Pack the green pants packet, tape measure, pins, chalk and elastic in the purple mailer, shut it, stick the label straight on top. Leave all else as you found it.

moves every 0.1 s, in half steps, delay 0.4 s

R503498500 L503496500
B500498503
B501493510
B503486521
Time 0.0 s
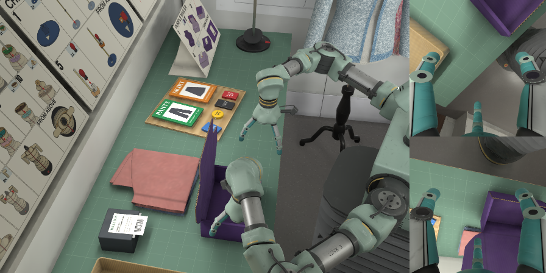C541 R550771557500600500450500413142t500418647i571541647m429541647e603720602 L523768455500600500550500587142t500582647i571459647m429459647e540732391

B505479533
B507473544
B508467554
B510461562
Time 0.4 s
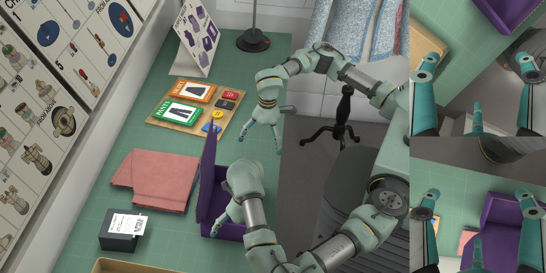C541 R549771556500600500451500413142t500418647i571541647m429541647e603720602 L524768453500600500548500587142t500582647i571459647m429459647e542731390

L503498500 B511456569
B513452575
B513450580
B514448584
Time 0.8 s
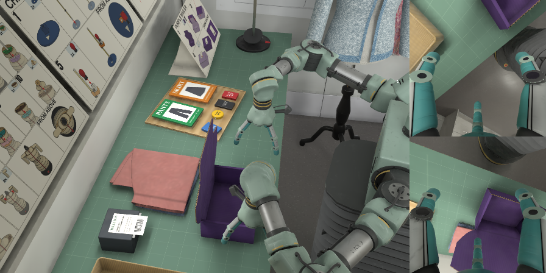C541 R544771554500600500463500407142t500418647i571541647m429541647e593720607 L533768449500600500537500593142t500582647i571459647m429459647e556731389

B515447586
B515447586
B514448584
B513449580
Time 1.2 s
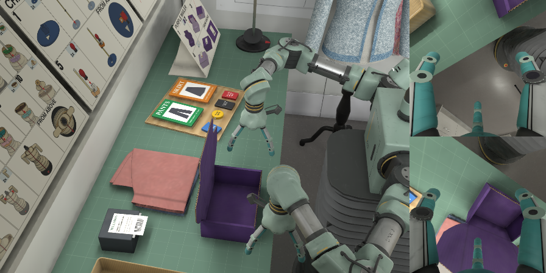C541 R537771550500600500484500401142t500418647i571541647m429541647e574720611 L548768445500600500516500599142t500582647i571459647m429459647e583731391

B513452576
B512456570
B510461563
B508466554
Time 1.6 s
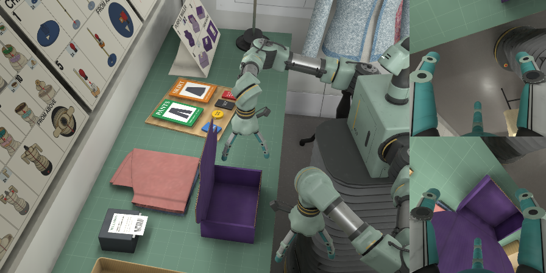C541 R530771543500600500508500400142t500418647i571541647m429541647e551720611 L566768444500600500492500600142t500582647i571459647m429459647e613732399

B507472545
B505478534
B503485523
B501493512
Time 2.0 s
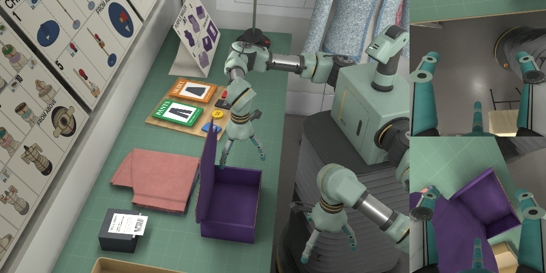C541 R526771538500600500525500403142t500418647i571541647m429541647e533720607 L578768446500600500475500597142t500582647i571459647m429459647e636732412

hold
hold
hold
hold
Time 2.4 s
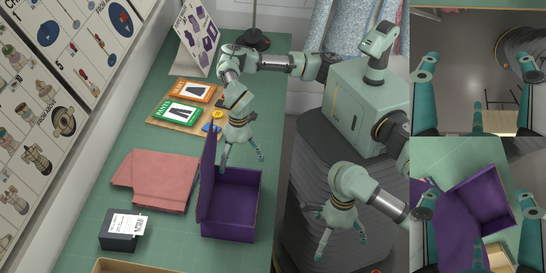C541 R524771534500600500535500406142t500418647i571541647m429541647e523719604 L586768448500600500465500594142t500582647i571459647m429459647e646732421

hold
Rt500499500
Rt500494497i506503497m494503497
Rt500484490i514508491m486508491
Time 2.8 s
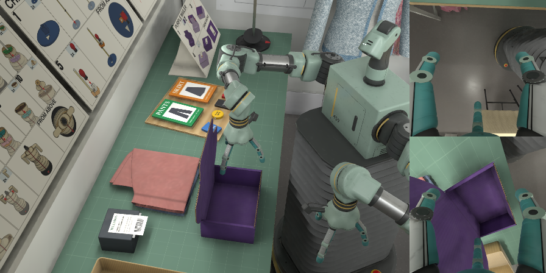C541 R525771533500600500535500406142t500418647i571541647m429541647e523719603 L586768447500600500465500594142t500582647i571459647m429459647e647732421

Rt500478484i521512485m479512485
Rt500478483i520512484m480512484
Rt500487489i513508489m487508489
Rt500495495
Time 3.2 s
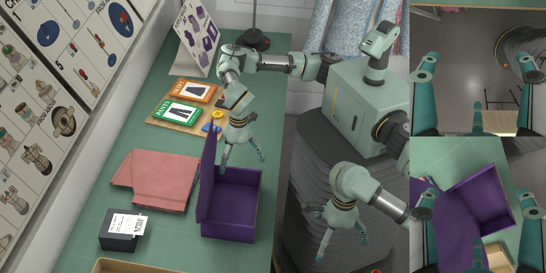C541 R524771533500600500535500406142t500415645i573542645m427542645e523720603 L586768448500600500465500594142t500582647i571459647m429459647e647732421

hold
hold
R516502531500504500500
R533508562500510500500
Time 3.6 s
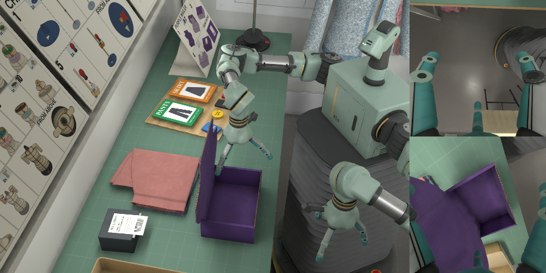C541 R524771533500600500535500406142t500391628i594555630m406555630e523720603 L586768448500600500465500594142t500582647i571459647m429459647e647732421

R548516597498516501500
R555520617497520500500
R557522628499522498500
R554522631499522498500
R547524635502520499500
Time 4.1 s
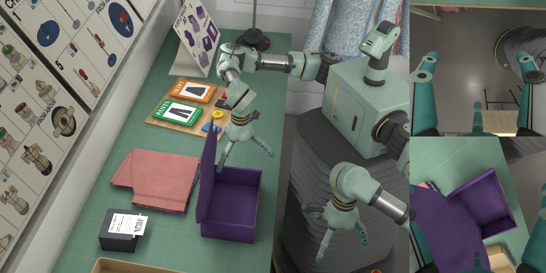C541 R526771537500600500534500406142t500391627i595555629m405555629e523720607 L586768448500600500465500594142t500582647i571459647m429459647e647732421

R535524637500518500500
R518524639502518499500
R502524639499520498500
R483524638499520498500
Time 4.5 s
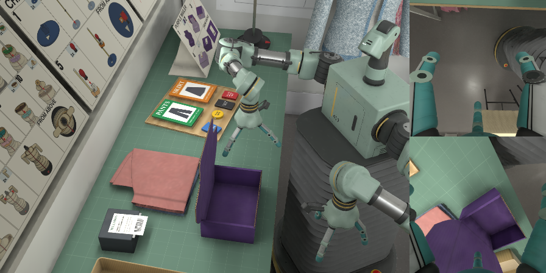C541 R535775559500600499521499402142t500391627i595555629m405555629e522725625 L586768448500600500465500594142t500582647i571459647m429459647e647732421

R464526635500520500500
R446526630500520500500
R433526623502520499500
R420524612500522500500
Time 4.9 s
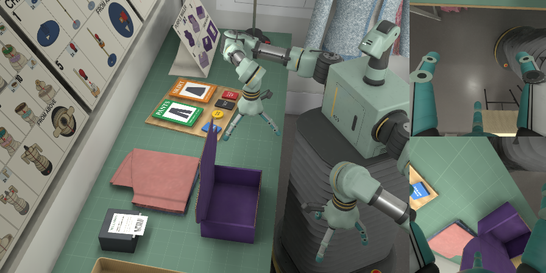C541 R538780581500600499510499401142t500391627i595555629m405555629e527730647 L586768448500600500465500594142t500582647i571459647m429459647e647732421

R410524606500522500500
R402524597501522502500
R395526592501520502500
R391526585501518502500
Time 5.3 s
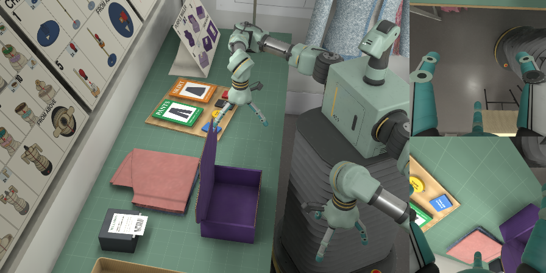C541 R530784599500600498500498400142t500391627i595555629m405555629e540734669 L586768448500600500465500594142t500582647i571459647m429459647e647732421

R387528581500518503500
R385528575500516503500
R382530572500516503500
R381530567500518500500e465504467
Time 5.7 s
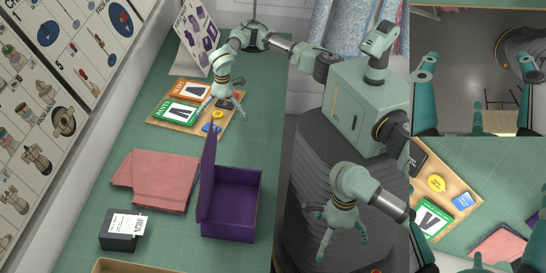C541 R515788615500600498488498401142t500391627i595555629m405555629e547736678 L586768448500600500465500594142t500582647i571459647m429459647e647732421

R380532566500522500500e458506455
R380532563501524502500e450506443
R383530560500524503500
R399526552500520503500
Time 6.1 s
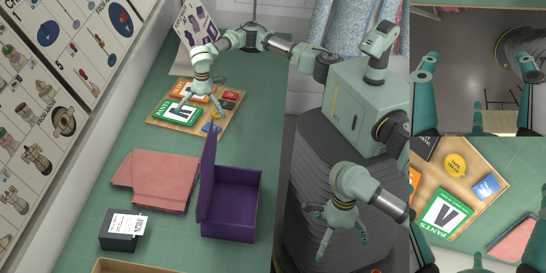C541 R496793628500600497479497402142t500391627i595555629m405555629e547737678 L586768448500600500465500594142t500582647i571459647m429459647e647732421

R418520540500516503500
R449512524
R472504511
hold
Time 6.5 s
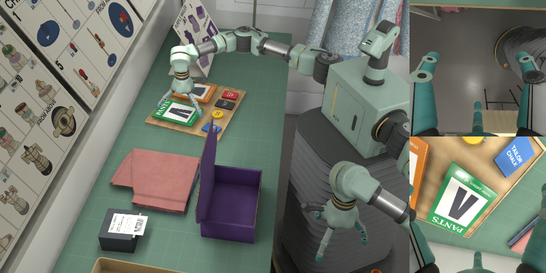C541 R473799640500600497466497406142t500391627i595555629m405555629e540738670 L586768448500600500465500594142t500582647i571459647m429459647e647732421

hold
hold
hold
hold
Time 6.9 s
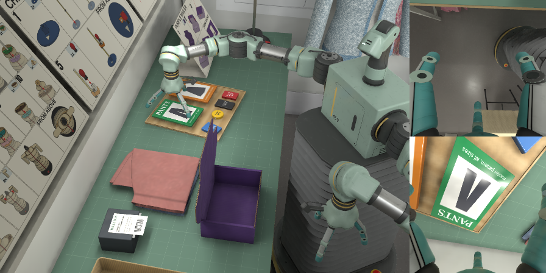C541 R465802644500600497461497408142t500391627i595555629m405555629e534740662 L586768448500600500465500594142t500582647i571459647m429459647e647732421

hold
R504496499
R504494499
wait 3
R504524502500502500500
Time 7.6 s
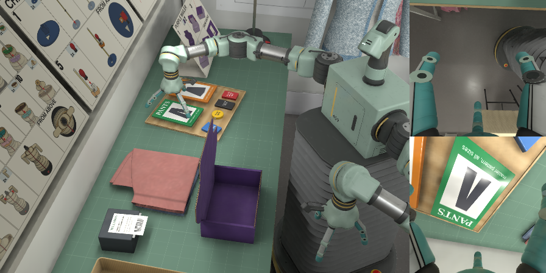C541 R464802644499600497461497408142t500391627i595555629m405555629e534740661 L586768448500600500465500594142t500582647i571459647m429459647e647732421

R507550502
R507566502500504500500
R506562500
R504552499
R504542499
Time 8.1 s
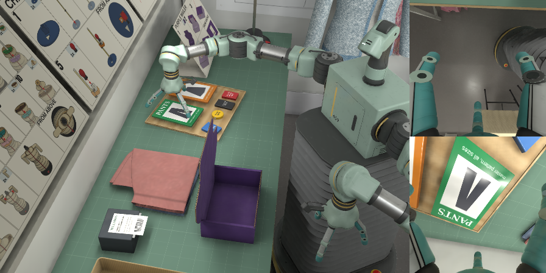C541 R464802644499600497460497408142t500391627i595555629m405555629e534740661 L586768448500600500465500594142t500582647i571459647m429459647e647732421

R504528502
R503512500
hold
hold
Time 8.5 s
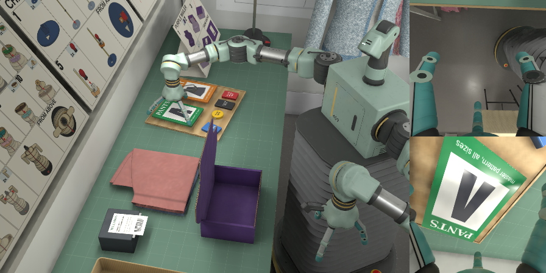C541 R465812644499600497459497409142t500391627i595555629m405555629e534745661 L586768448500600500465500594142t500582647i571459647m429459647e647732421

hold
Rt500504504i496498503m504498503
Rt500512510i489493508m511493508
Rt500512510
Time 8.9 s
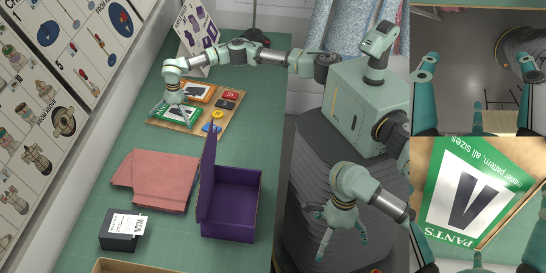C541 R465816644499600497459497409142t500391627i595555629m405555629e534747661 L586768448500600500465500594142t500582647i571459647m429459647e647732421

Rt500513510i490494507m510494507
Rt500505504i491495507m509495507
R503498500t500498498i489494508m511494508
Ri489493508m511493508
Rt500506503i498498501m502498501
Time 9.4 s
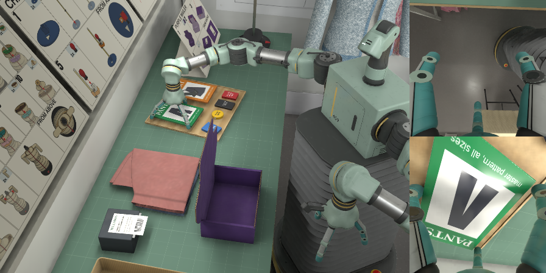C541 R465816644499600497459497409142t500402636i586549636m414549636e534747661 L586768448500600500465500594142t500582647i571459647m429459647e647732421

Rt500511506i497497501m503497501
Rt500514508i493495502m507495502
Rt500513507
Rm506494503
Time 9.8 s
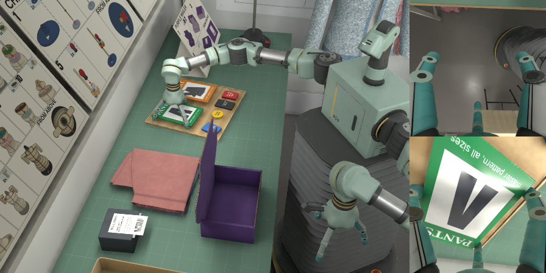C541 R465816644499600497459497409142t500400635i576545643m424545643e534747661 L586768448500600500465500594142t500582647i571459647m429459647e647732421

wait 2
R503472497 L500496503508490503500t500492500i493504500m507504500
R510446494500498500500 L495494507518482505500t500488500i489506500m511506500
R527428479498492501500 L491490508531470510500t500489500i490506500m510506500
R552428462501482502500 L491490511537464512500t500491500i491505500m509505500
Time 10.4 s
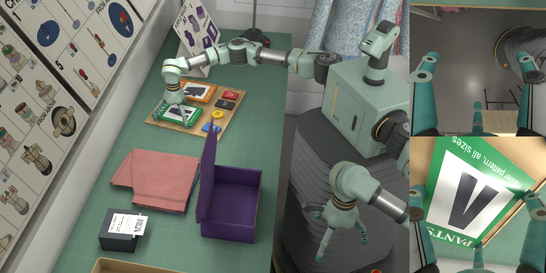C541 R465816644499600498459497409142t500403637i573545643m427545643e534747661 L586768448500600500465500594142t500582647i571459647m429459647e647732421

R579440438501470502500 L489488512543458513500t500494500i490506500m510506500
R598452424501462502500 L489488512544456514500t500495500i490506500m510506500
R610460414500456500500 L486488512544456514500t500495500i491505500m509505500
R615466410502454499500 L488488513544456514500t500493500i490506500m510506500
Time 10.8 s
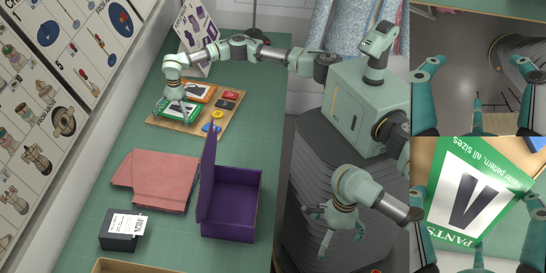C541 R467809642499600497461497408142t500404638i572546643m427546643e535744663 L585767449496599510455489589123t500570647i560465647m440465647e648733421

R616466408502454499500 L486488515544456514500t500492500i491505500m509505500
R618468407502456499500 L486488515546456513500t500492500i496502500m504502500
R619468408499456498500 L486490515544456514500t500492500i497502500m503502500
R618470407499456498500 L488490516544456514500t500496500i499500500m501500500
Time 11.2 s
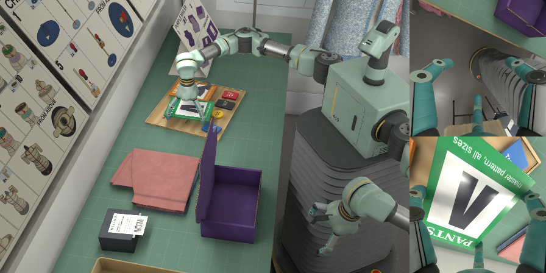C541 R480802632498600498478497403142t500404638i572546643m427546643e541740671 L583765452485595529439468573104t500564647i550471647m450471647e655737421

R617470405499456498500e482486479 L489490518544456514500t500497500i489506499m511506499
R615470404502456499500 L489490518546456516500t500499500i499501500m501501500
R614472402502456499500 L489490515544456514500t500495499i496503499m504503499
R613474401502454499500 L489490515542458514500t500497500i504498500m496498500
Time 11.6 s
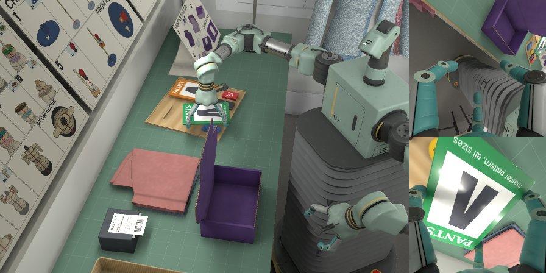C541 R501797616498600498506499400142t500404638i572546643m427546643e543739674 L579763455467582548427446542085t500553647i543475647m457475647e663739422

R607476398502456499500 L489490512536464511500i503498500m497498500
R603478393500456500500 L492492512529472509500
R595480387500456500500 L495494507518482505500
R588482382500454500500
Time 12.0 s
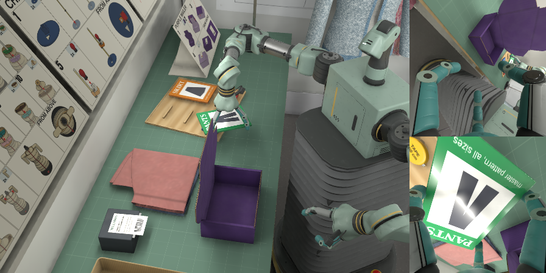C541 R520792600499600499530499405142t500404638i572546643m427546643e540736670 L577762458448565555425434508075t500549647i538478646m462478646e675737424

R575484373502454499500e441482345 L501498502503496503500
R561488366502454499500
R537492361502458499500
R513496358500460500500
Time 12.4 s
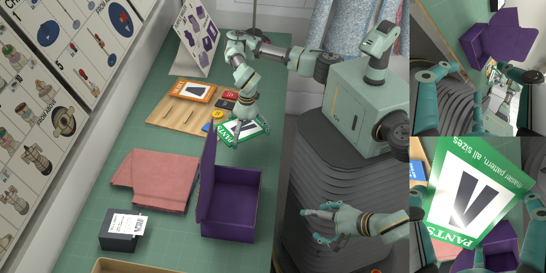C541 R537789582499600499553500415142t500404638i572546643m427546643e531735655 L575761459437554556429431486080t500548647i541476647m459476647e682734426

R485502362500462500500 L501496504
R463506367498462501500
R449508375498458501500
R438508378498452501500
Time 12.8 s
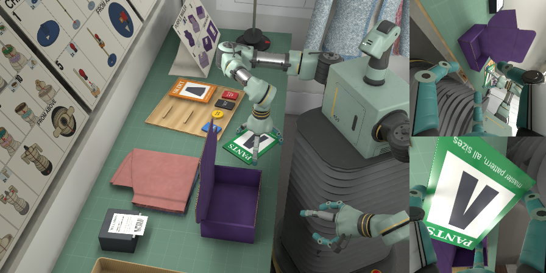C541 R546788561499600500572501431142t500404638i572546643m427546643e522732629 L575761459436553556430431485080t500548647i541476647m459476647e683733427

R430510381498450501500
R425510385498450501500
R430510399500458503500
R443506420500468503500
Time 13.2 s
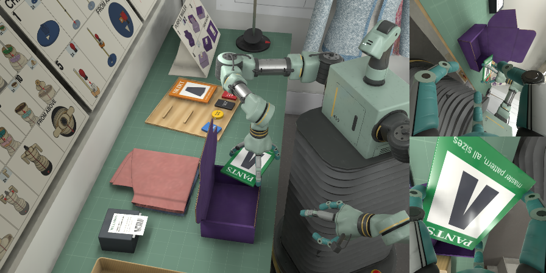C541 R542789541499600501584501446142t500404638i572546643m427546643e521731608 L575761459436553556430431485080t500548647i541476647m459476647e683733427

R462502448500480503500
R479500476
R492498494498496501500
hold
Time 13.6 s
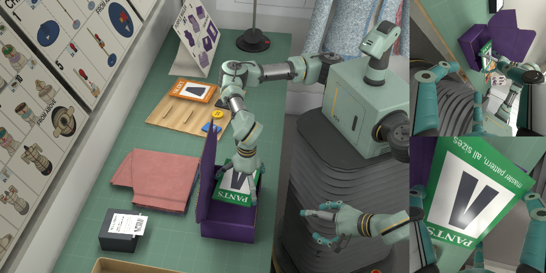C541 R529791520500600501596501474142t500404638i572546643m427546643e524729591 L575761459436553556430431485080t500548647i541476647m459476647e683733427

hold
R501496502498500501500
R501496502
hold
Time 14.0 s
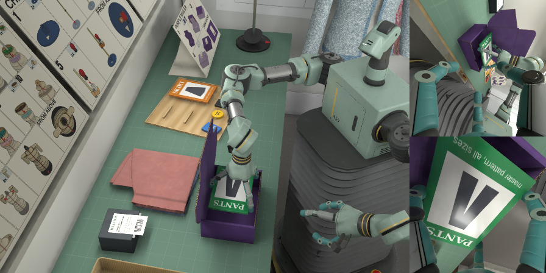C541 R526792514499600501598501480142t500404638i572546643m427546643e526728585 L575761459436553556430430485080t500548647i541476647m459476647e683733427

hold
hold
R500496506 L502496506
R501496507 L502494506
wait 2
L503496503
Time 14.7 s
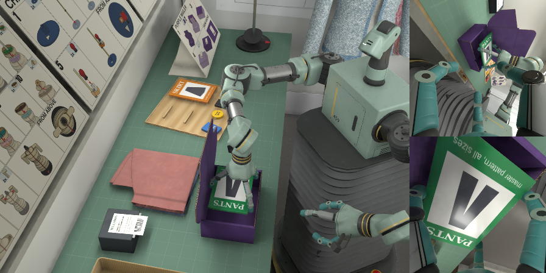C541 R526792514498600500598502480142t500404638i572546643m427546643e526729585 L575761459436553556430431485080t500548647i541476647m459476647e683733427

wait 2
R501516502
R504536502
R504560502
R503572503
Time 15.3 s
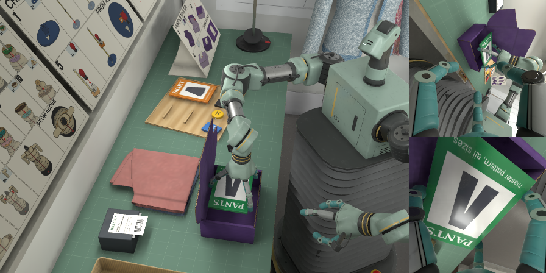C541 R525792515498600500598502480142t500404638i572546643m427546643e525728585 L575760459436553556430431485080t500548647i541476647m459476647e683733427

R501580502
R503582503
R501574502
R503562503
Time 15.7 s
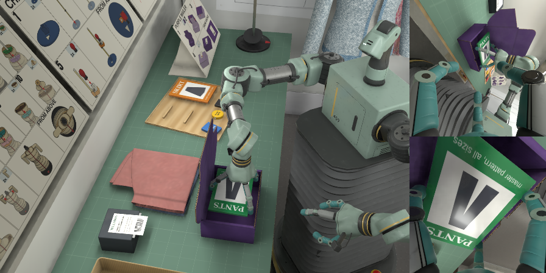C541 R526795515499600500598501480142t500404638i572546643m427546643e525732585 L575760459436553556430430485080t500548647i541476647m459476647e683733427

R500550503
R501540502
R501526502
R503512503
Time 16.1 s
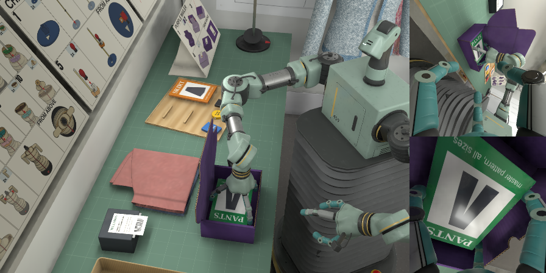C541 R526810515499600500598501480142t500404638i572546643m427546643e525741584 L575760459436553556430431485080t500548647i541476647m459476647e683733427

hold
hold
hold
Rt500508504i500496501m500496501
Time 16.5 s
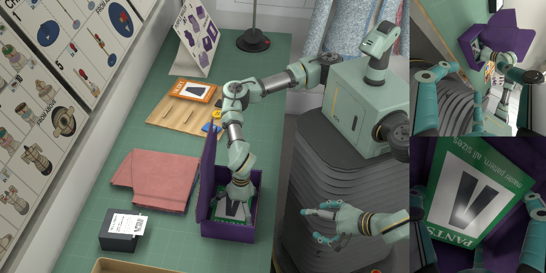C541 R526818515499600500598501480142t500404638i573546643m427546643e526746584 L575760459436553556430431485080t500548647i541476647m459476647e683733427

Rt500502501i507500497m493500497
Rt500498499i511503494m489503494
Rt500498499i512503494m488503494
Rt500498498i510502494m490502494
Rt500499499i504501497m496501497
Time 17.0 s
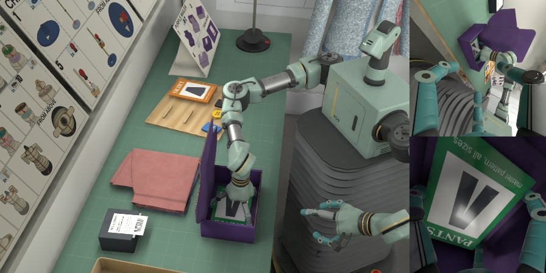C541 R526818515499600500598501480142t500404638i573546642m427546642e526746584 L575760459436553556430431485080t500548647i541476647m459476647e683733427

Ri501500499m499500499
R500492503i499500501m501500501
R500466503t500501500
R500432503
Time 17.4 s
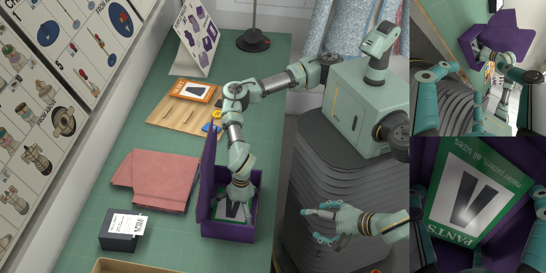C541 R526818515499600500598501480142t500402636i585549636m414549636e526746584 L575760459436553556430431485080t500548647i541476647m459476647e683733427

R501396502
R503378503
R501382502
R503402503
R501436502
